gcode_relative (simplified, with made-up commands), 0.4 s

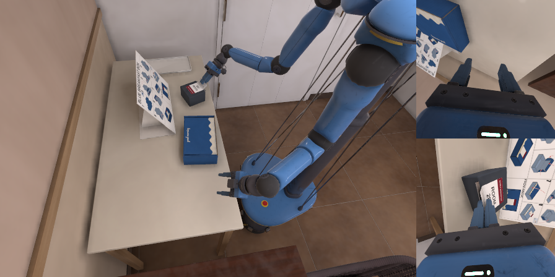R 556 -339 99, 58 41 -71, 58 41 71, 6. L 418 341 153, 64 -30 -71, 2 92 -38, 60. Base. Camera 463 743 1002, 3 -59 -80, -100 -8 3

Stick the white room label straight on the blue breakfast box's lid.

T1 G91 G1 X2.0 Y1.5 Z10.9 A0.0 B0.0 C0.0 S0.0
